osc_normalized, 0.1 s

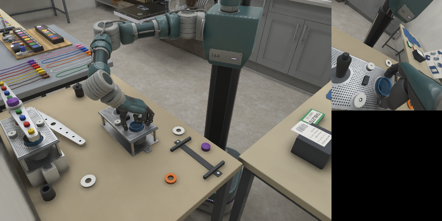R 491 -198 887, 2 2 -100, -76 65 0, 62, tips 15 8 124, 23 84 125, 6 87 125, -10 40 62, -21 39 56. Base. Camera 1062 175 1458, -73 -33 -60, -40 91 -1

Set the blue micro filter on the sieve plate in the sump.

[0.001, 0.000, 0.031, 0.002, -0.002, -0.014, -0.29, 0.000, 0.000, 0.000, 0.000, 0.000, 0.000, 0.000, 0.000, 0.000, 0.000, 0.005, 0.006, 0.000, 0.000, 0.000, 0.000, 0.000, 0.000]
